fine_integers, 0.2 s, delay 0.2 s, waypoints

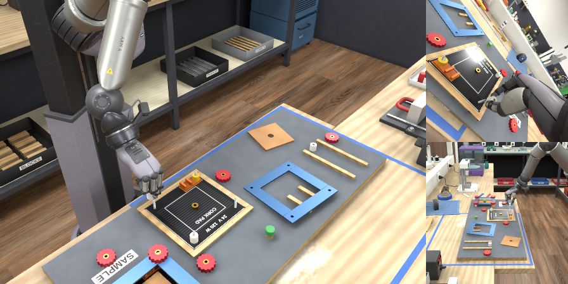R 369 -415 78, 0 0 -100, 91 -41 0, 3, tips 13 28 104, 13 49 106, 6 38 53, -8 36 47. Camera 690 -921 660, -28 74 -61, 94 35 0
36885,-41454,7816,26330,17109,-59,328,1330,2781,10428,1320,4904,10555,582,3834,5289,-818,3580,4730

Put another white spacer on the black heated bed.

37068,-41182,7278,26213,17303,-38,0,1483,3931,10045,1525,3689,10133,580,3754,5341,-814,3506,4796
